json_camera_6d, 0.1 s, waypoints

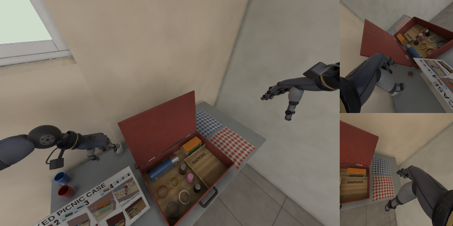R 395 -25 424, 0 74 67, -5 -67 74, 96, tips 15 -12 123, 21 106 124, 4 106 125, -13 107 122, -28 104 102. L -290 189 516, 1 75 67, -83 37 -41, 38, tips 15 -10 124, 15 -84 125, 7 -43 74, -10 -40 66, -21 -39 60. Base. Head -3 42. Camera 827, 0 -75 -67
{"right": {"position": [0.395, -0.025, 0.424], "rotation": [-0.999, 0.032, -0.037, -0.049, -0.667, 0.743], "gripper": 0.096, "thumb": [0.015, -0.012, 0.123], "index": [0.021, 0.106, 0.124], "middle": [0.004, 0.106, 0.125], "ring": [-0.013, 0.107, 0.122], "little": [-0.028, 0.104, 0.102]}, "left": {"position": [-0.290, 0.189, 0.516], "rotation": [0.553, 0.553, -0.623, -0.833, 0.372, -0.410], "gripper": 0.038, "thumb": [0.015, -0.010, 0.124], "index": [0.015, -0.084, 0.125], "middle": [0.007, -0.043, 0.074], "ring": [-0.010, -0.040, 0.066], "little": [-0.021, -0.039, 0.060]}, "base": [0.000, 0.000, 0.000], "head": [-0.048, 0.729]}

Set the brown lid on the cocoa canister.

{"right": {"position": [0.394, -0.025, 0.423], "rotation": [-0.998, 0.037, -0.041, -0.056, -0.666, 0.744], "gripper": 0.096, "thumb": [0.015, -0.012, 0.123], "index": [0.021, 0.106, 0.124], "middle": [0.004, 0.106, 0.125], "ring": [-0.013, 0.107, 0.122], "little": [-0.028, 0.104, 0.102]}, "left": {"position": [-0.293, 0.190, 0.515], "rotation": [0.564, 0.547, -0.618, -0.826, 0.379, -0.418], "gripper": 0.038, "thumb": [0.016, -0.010, 0.124], "index": [0.015, -0.084, 0.125], "middle": [0.007, -0.043, 0.074], "ring": [-0.010, -0.040, 0.066], "little": [-0.021, -0.039, 0.059]}, "base": [0.000, 0.000, -0.024], "head": [-0.048, 0.729]}
